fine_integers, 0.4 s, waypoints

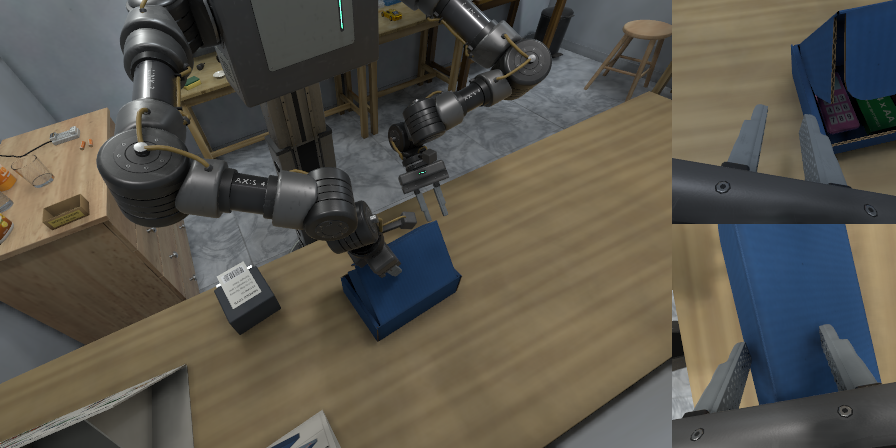R 507 -61 171, -11 42 -90, 99 -1 -13, 62. L 449 127 140, 76 -11 -64, -33 -92 -23, 30. Base. Camera 834 -292 762, -61 24 -76, 48 87 -11
50674,-6137,17070,-19672,-18957,-3061,6186,44876,12718,14011,-27129,6200,-12995,3006,0,0,0

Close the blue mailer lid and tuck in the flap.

49431,-6229,15448,-19924,-19976,-4844,6181,44864,15323,14276,-27919,7891,-9801,4355,2,0,8
